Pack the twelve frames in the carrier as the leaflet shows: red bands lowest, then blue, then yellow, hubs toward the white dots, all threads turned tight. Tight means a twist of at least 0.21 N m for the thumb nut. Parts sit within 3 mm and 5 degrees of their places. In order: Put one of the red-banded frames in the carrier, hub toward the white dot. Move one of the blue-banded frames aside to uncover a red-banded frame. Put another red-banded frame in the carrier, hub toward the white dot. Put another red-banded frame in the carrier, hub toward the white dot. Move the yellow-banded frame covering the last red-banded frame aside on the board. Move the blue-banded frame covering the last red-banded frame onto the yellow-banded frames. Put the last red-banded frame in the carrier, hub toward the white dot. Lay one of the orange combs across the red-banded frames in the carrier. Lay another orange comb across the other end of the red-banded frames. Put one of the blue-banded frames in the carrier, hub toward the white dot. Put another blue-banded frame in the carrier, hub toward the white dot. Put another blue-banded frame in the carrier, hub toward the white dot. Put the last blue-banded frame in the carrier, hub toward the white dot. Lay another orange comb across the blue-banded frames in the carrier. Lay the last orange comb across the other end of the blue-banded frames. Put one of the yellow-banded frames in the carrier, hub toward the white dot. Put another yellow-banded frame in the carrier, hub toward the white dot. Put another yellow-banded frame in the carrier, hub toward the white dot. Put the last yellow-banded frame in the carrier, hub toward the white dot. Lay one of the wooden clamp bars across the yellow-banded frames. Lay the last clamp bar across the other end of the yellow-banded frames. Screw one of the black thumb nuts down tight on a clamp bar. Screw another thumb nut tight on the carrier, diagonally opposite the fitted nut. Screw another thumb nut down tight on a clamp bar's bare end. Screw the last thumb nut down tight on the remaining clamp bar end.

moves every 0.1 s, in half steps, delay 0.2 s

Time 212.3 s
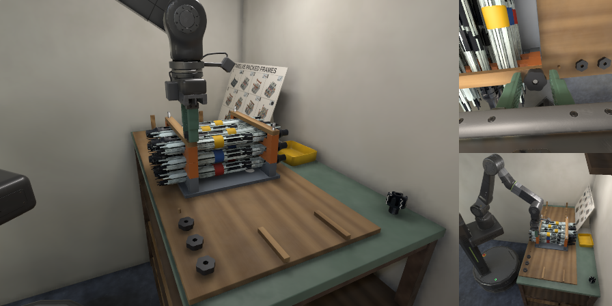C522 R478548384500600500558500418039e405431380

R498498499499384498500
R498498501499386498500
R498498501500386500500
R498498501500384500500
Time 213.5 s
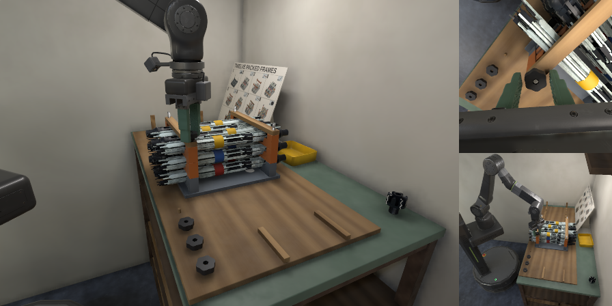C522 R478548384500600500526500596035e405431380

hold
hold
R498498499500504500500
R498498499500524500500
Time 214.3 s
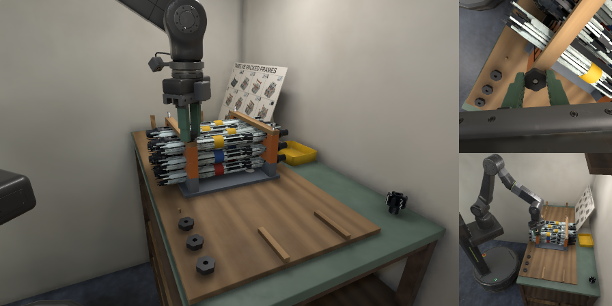C522 R478548384500600500558500581030e405431380

R498498501500616500500
R498498501500614500500
R498498501502614499500
R498498501502616499500
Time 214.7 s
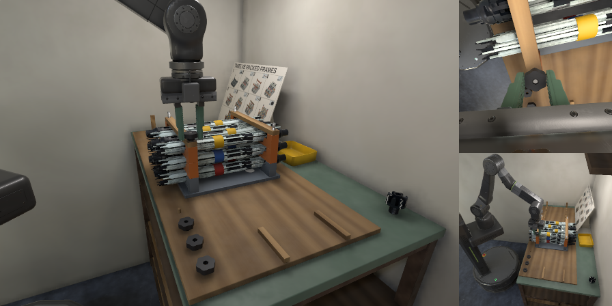C522 R478548384500600500600500509030e405431380

R498498501500616500500
R498498501500616500500
R500498500500616500500
R500498500500616500500
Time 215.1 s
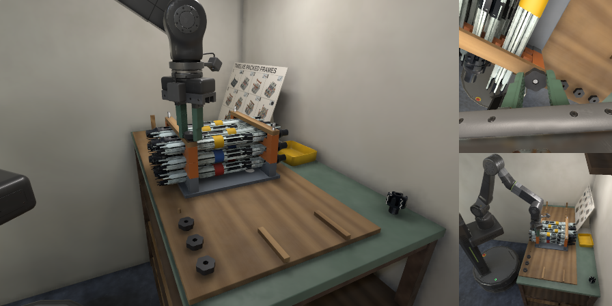C522 R478548384500600500570500429030e405431380

R500498500502614499500
R500498500502614499500
R500498500502616499500
R500498500500616500500
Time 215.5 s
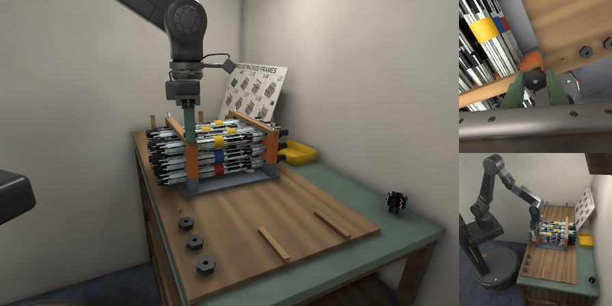C522 R478548384500600500491500400030e405431380

R500498500500616500500
R500498500500616500500
R500498500500614500500
R499498498500614500500
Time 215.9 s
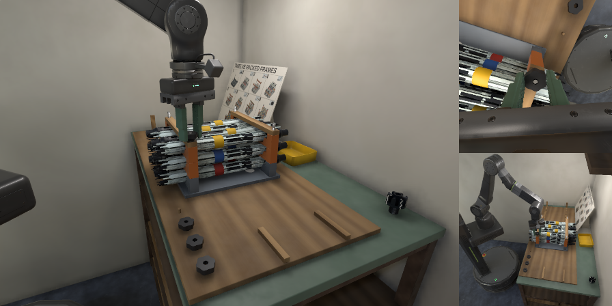C522 R478548384500600500418500443030e405432380

R499500498500616500500
R499500498500616500500
R499500498500612500500
R499498498500592500500
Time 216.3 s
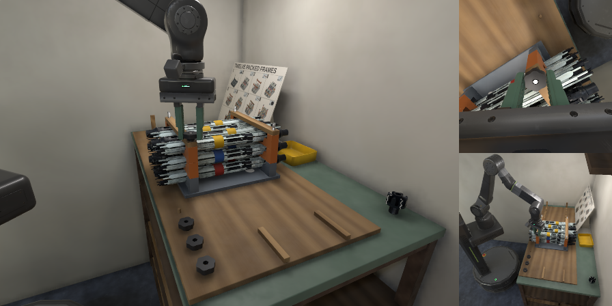C522 R478548384500600501403500526030e405432380

R498498499500566500500
R498498499500534500500
hold
R498498499500502500500
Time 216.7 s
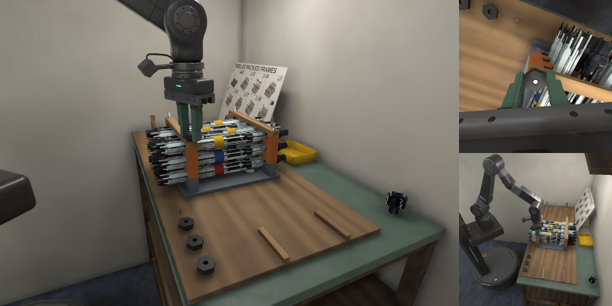C522 R478548384500600501429500570030e405431380

hold
hold
R498498499500500500510
hold
hold
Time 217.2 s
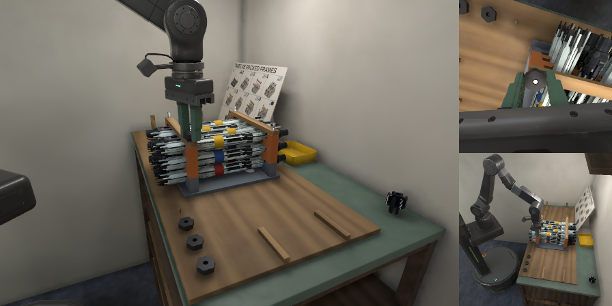C522 R478548384500600501429500571030e405431380

hold
R498500501500496500500
R498500501500476500500
R498498501500450500500
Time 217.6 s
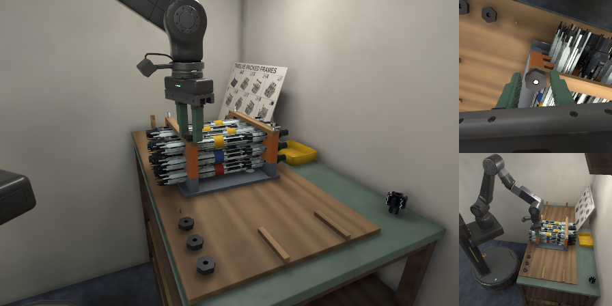C522 R478548384500600501429500570040e405431380

R498498501500420500500
R498498501500396500500
R498500499500386500500
R498498499499386498500
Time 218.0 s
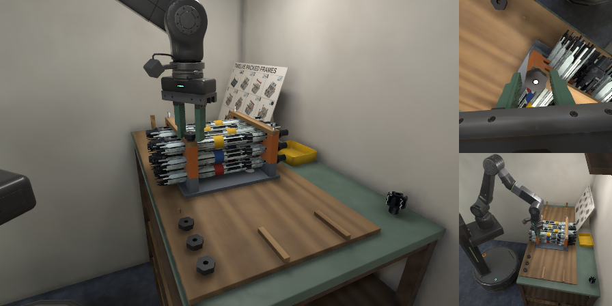C522 R478548384500600500405500531040e405432380

R498498501499386498500
R498498501500384500500
R498500501500384500500
R498500499500386500500
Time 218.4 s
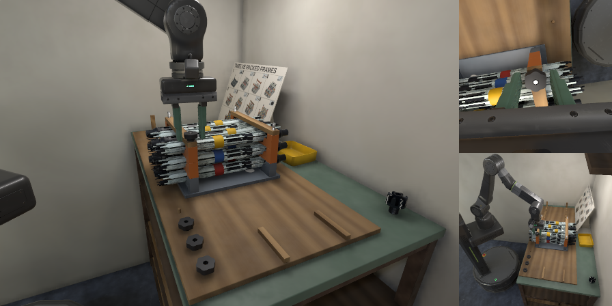C522 R478548384500600500415500447040e405432380

R498498499500386500500
R498498501500384500500
R498498501500384500500
R498498501500386500500
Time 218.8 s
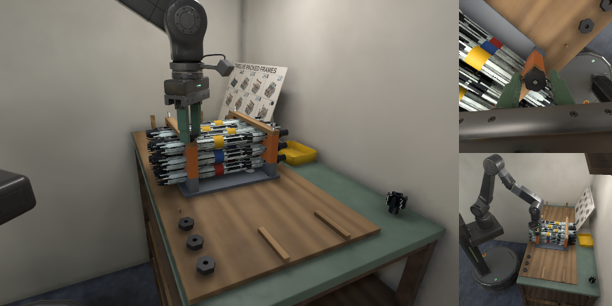C522 R478548384500600500486500401040e405432380

R498498499499386498500
R498498499499384498500
R498498501500384500500
R498500501500386500500
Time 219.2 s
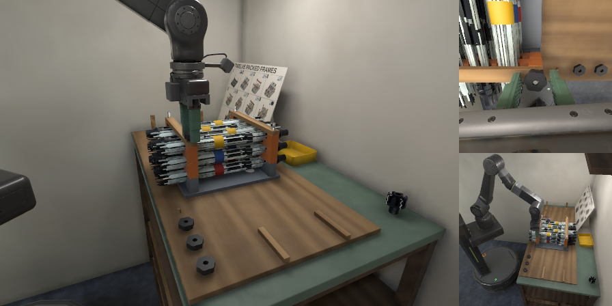C522 R478548384500600500567500425040e405431380

R498500499500386500500
R498498499499384498500
R498498501499384498500
R498498501500384500500
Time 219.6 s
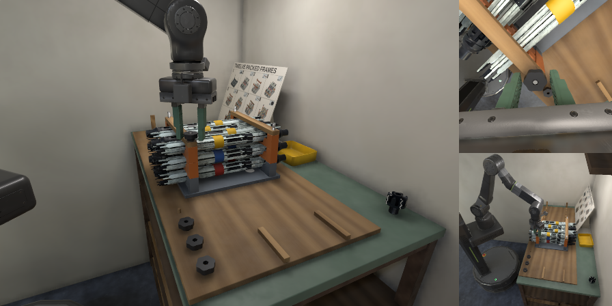C522 R478548384500600500600500503040e405431380

R498498499500386500500
R498498499499390498500
R498498501499408498500
R498500501500434500460
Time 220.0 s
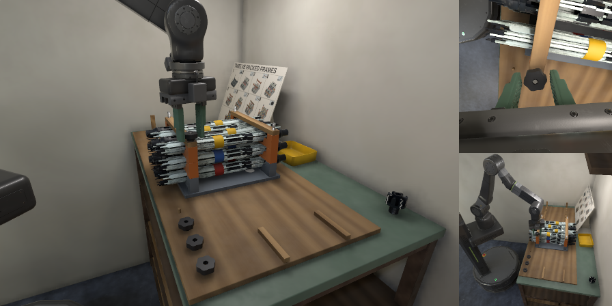C522 R478548384500600500562500578040e405431380

R498500501500466500500
hold
R498498499500498500500
hold
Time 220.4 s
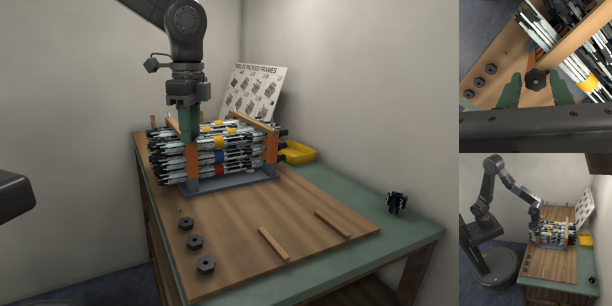C522 R478548384500600500526500597040e405431380

hold
R498498499500504500500
R498498499500524500500
R498498499500550500500
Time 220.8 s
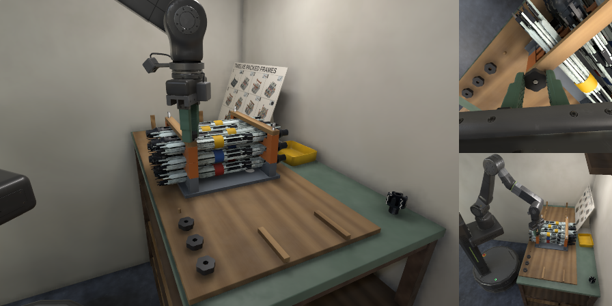C522 R478548384500600500526500597030e405431380

R498498499500582500500
R498498501500604500500
R498498501500612500500
R498498501500614500500
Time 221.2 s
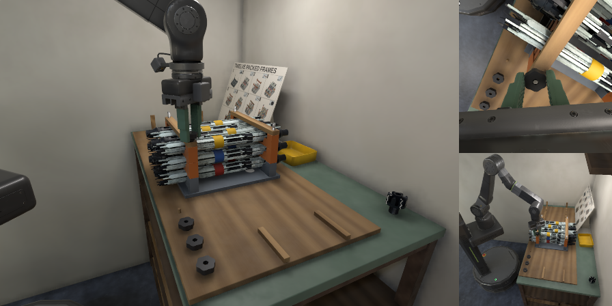C522 R478548384500600500567500575030e405431380

R498498501500616500500
R498498501500616500500
R498498501500616500500
R498498501500616500500
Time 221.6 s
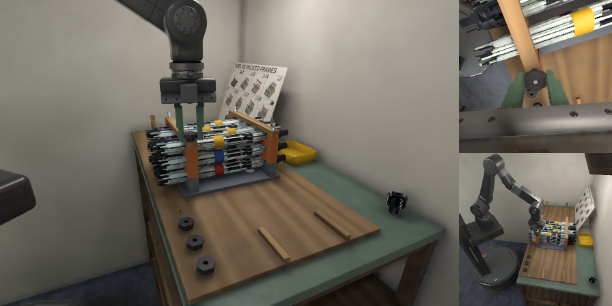C522 R478548384500600500600500497030e405431380

R500498500500614500500
R500498500500614500500
R500498500500616500500
R500498500500616500500
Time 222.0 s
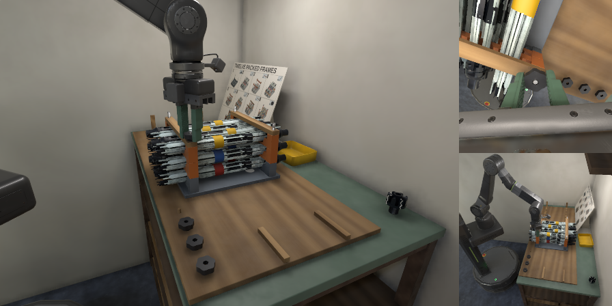C522 R478548384500600500563500422030e405432380

R500498500500616500500
R500498500500616500500
R500498500500614500500
R500498500500614500500
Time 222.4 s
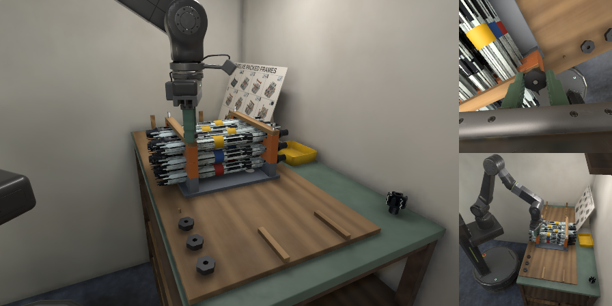C522 R478548384500600500480500402030e406432380

R500498500500616500500
R499498498500616500500
R499498498500616500500
R499498498500616500500
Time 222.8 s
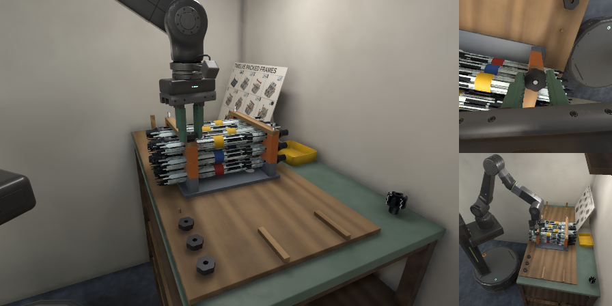C522 R478548384500600500412500452030e406432380

R499498498500614500500
R499498498500610500500
R499498498500592500500
R499498498500566500500
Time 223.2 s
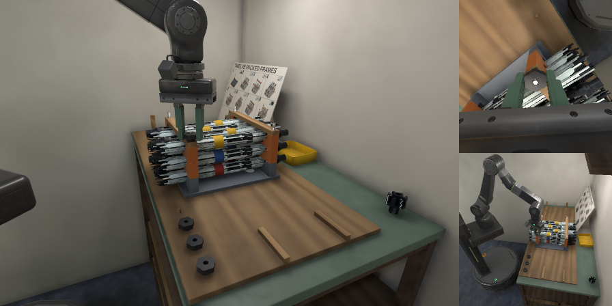C522 R478548384500600500407500536030e405432380

R499498498500536500500
hold
hold
R499498498500498500510
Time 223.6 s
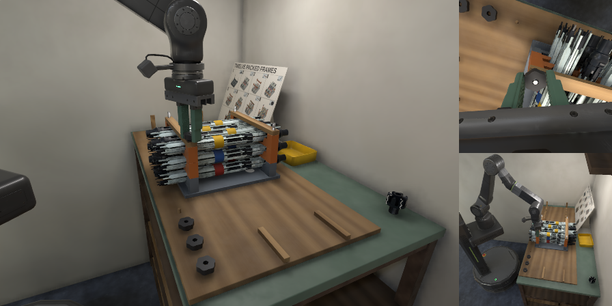C522 R478548384500600500429500571030e405432380

hold
hold
hold
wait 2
R496498501500496500500
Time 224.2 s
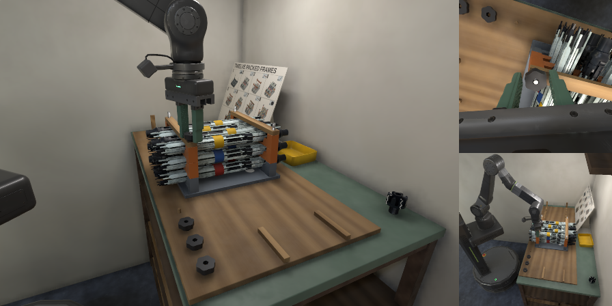C522 R478548384500600500429500571040e406432380

R496498501500478500500
R498498501500452500500
R498500499500424500500
R498500499500402500500
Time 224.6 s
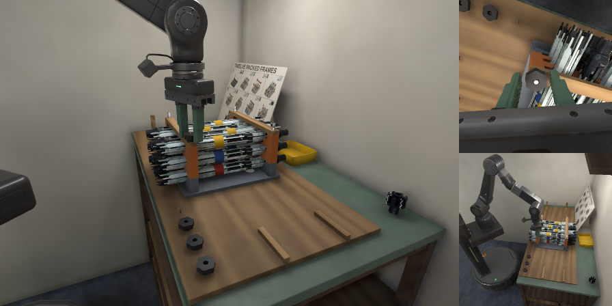C522 R478548384500600500421500561040e406432380

R498498501500392500500
R498498501500390500500
R498498501500392500500
R498498499500392500500
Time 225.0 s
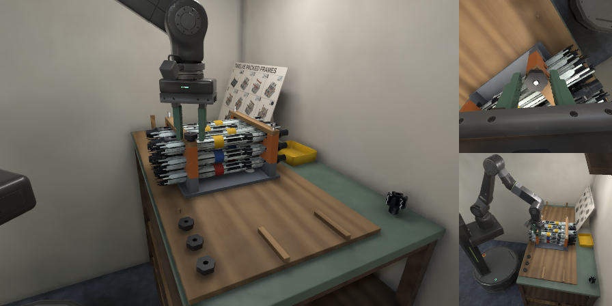C522 R478548384500600500400500492040e406432380

R498498501502390499500
R498498501502390499500
R498498499499390498500
R498500499499390498500
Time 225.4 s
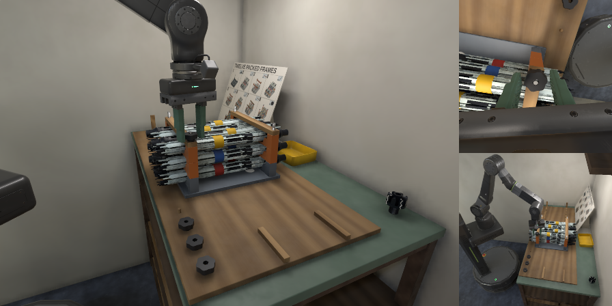C522 R478548384500600501438500421040e406432380

R498500501500392500500
R498498501500392500500
R498498501500390500500
R498498499499390498500
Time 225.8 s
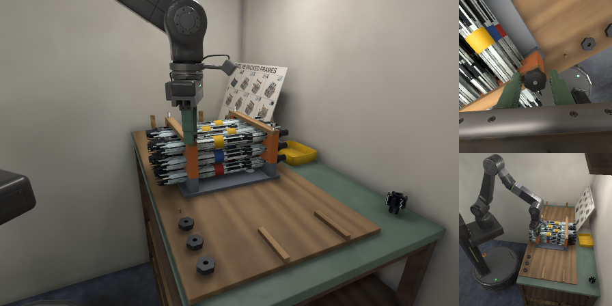C522 R478548384500600500516500401040e406432380

R498500499499392498500
R498498499500392500500
R498498501500390500500
R498498501499390498500
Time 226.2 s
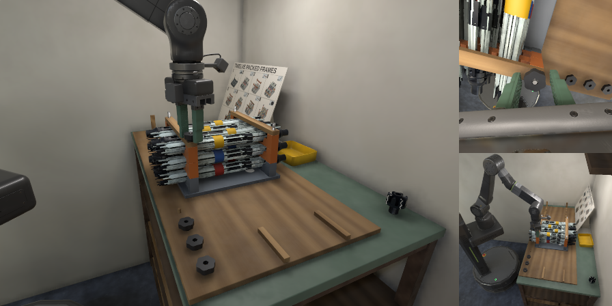C522 R478548384500600500583500445040e405432380

R498498501499390498500
R498498499500390500500
R498500499500392500500
R498500501499396498500
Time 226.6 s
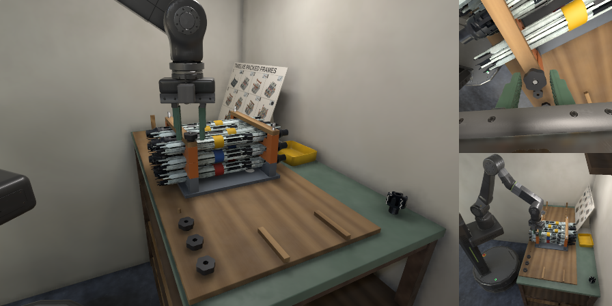C522 R478548384500600500597500525040e405432380

R498498501499414498500
R498498499500438500460
R498498499500466500500
hold
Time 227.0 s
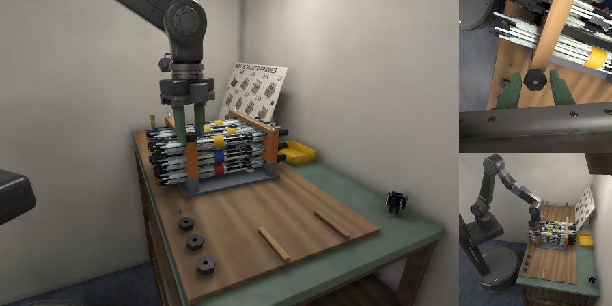C522 R478548384500600500558500582040e405432380

hold
hold
hold
R498498499500504500500
R498498499500522500500
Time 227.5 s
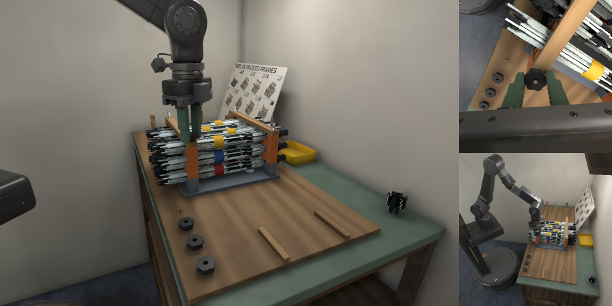C522 R478548384500600500550499587030e405432380

R498498499500546500500
R498498501500574500500
R498498501500596500500
R498498501500606500500
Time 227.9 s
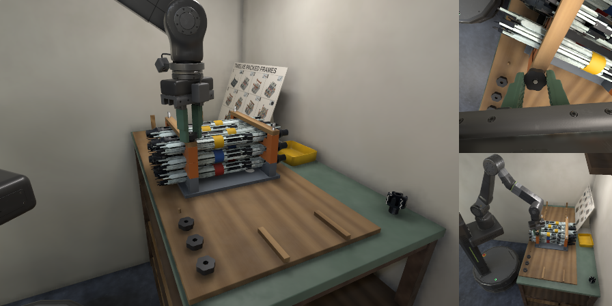C522 R478548384500600500570499572030e405432380

R498498501500608500500
R498498501500608500500
R498498501500608500500
R498498501501608502500
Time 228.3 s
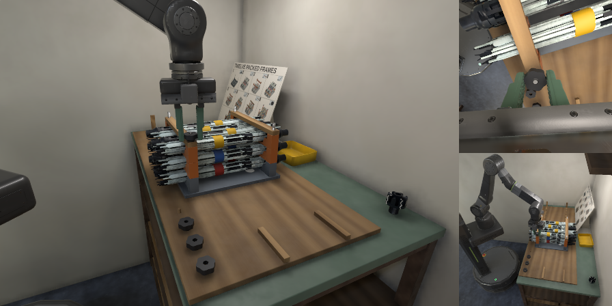C522 R478548384501600500600499501030e405431380

R500498500501608502500
R500498500500608500500
R500498500500606500500
R500498500502606499500
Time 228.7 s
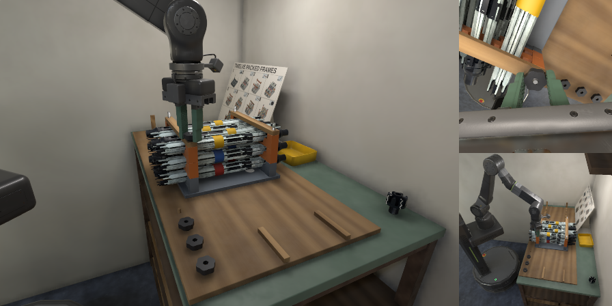C522 R478548384500600500569500427030e405432380

R500498500502608499500
R502498499500608500500
R502498499500608500500
R502498499500608500500
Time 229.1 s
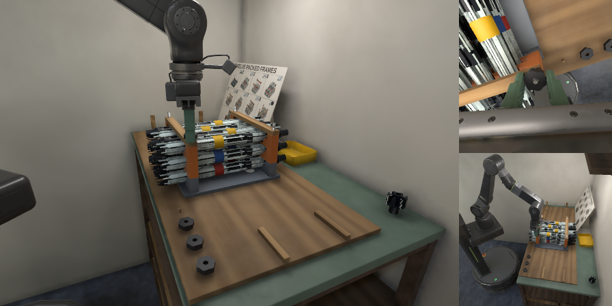C522 R478549384500600500495500400030e406432380

R499500498500608500500
R499500498499608498500
R499500498499608498500
R500500500500608500500
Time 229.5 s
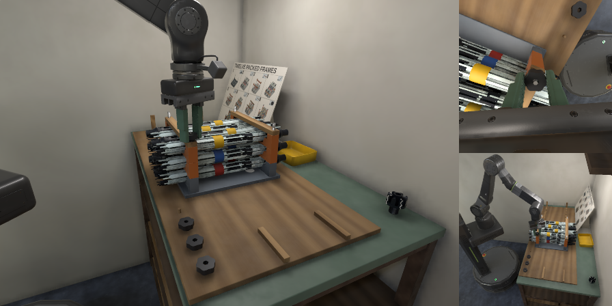C522 R478549384499600500424500435029e406432380

R500500500500604500500
R500500500500588500500
R499498498500568500500
R499498498500552500500
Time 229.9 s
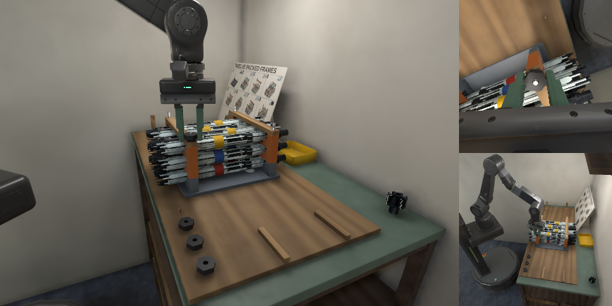C522 R478549384500600501400500508029e406432380

R499498498500538500500
R500498500500528500500
R500498500500520500500
R500498500500512500500
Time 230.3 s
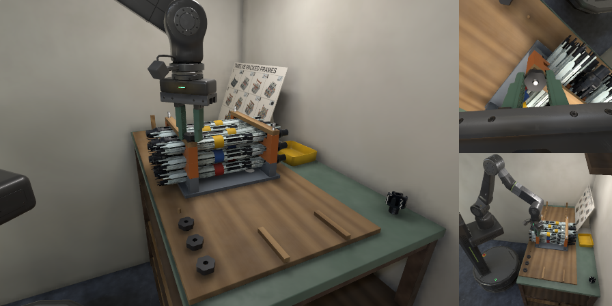C522 R478549384500600501409500542029e406432380

hold
hold
R499498498500502500513
hold
